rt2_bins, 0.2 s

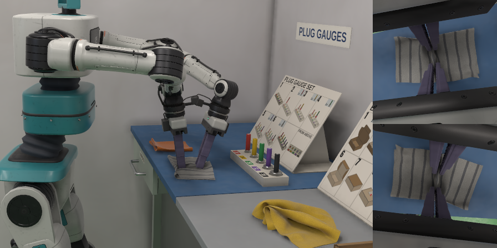R 418 32 837, 15 2 -99, 14 -99 0, 4. L 479 40 838, -29 -4 -96, -14 99 0, 7. Base. Camera 350 -1567 1350, 5 97 -23, 100 -4 3

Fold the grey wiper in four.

0 128 128 142 128 128 128 243 128 128 142 128 128 128 245 128 128 128
